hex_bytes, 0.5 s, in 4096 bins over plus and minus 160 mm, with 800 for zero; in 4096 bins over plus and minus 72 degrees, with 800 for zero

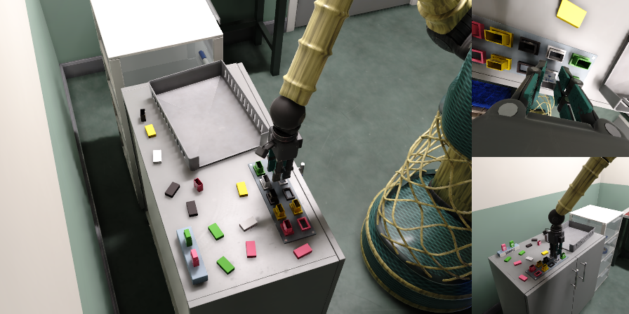R 140 1204 931, -1 100 0, -33 0 95, 25. Base. Camera 1264, 1 78 63, 100 -2 0

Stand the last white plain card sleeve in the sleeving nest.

8098048498018007F2CB0800800800
